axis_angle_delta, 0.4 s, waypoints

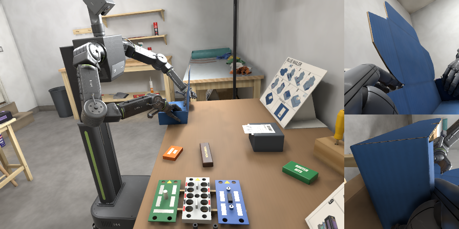R 458 -113 888, 64 -2 -77, -2 100 -4, 5, tips 10 29 105, 17 47 105, 3 47 105, -11 46 102, -24 45 92. L 494 130 905, -7 -88 -47, -52 44 -73, 81, tips 17 6 105, 17 -85 105, 3 -89 106, -10 -90 102, -23 -86 87. Base. Camera 619 -1187 1360, -16 91 -38, 99 14 -10

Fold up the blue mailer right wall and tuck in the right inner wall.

right position: 0.0 0.1 0.0; rotation: 0.65 -0.67 0.35 0.5; gripper: 0.0; thumb: 0.0 1.3 -0.5; index: 0.0 -0.3 -0.1; middle: 0.0 -0.3 -0.1; ring: 0.0 -0.1 0.0; little: 0.1 0.0 0.0
left position: -0.6 -0.1 0.0; rotation: 0.01 -1.00 -0.01 6.3; thumb: -0.7 0.9 -0.4; index: 0.1 -0.7 -0.2; middle: 0.0 0.0 0.0; ring: 0.0 0.0 0.0; little: -0.1 -0.2 -0.2
base: 0.0 0.1 0.0
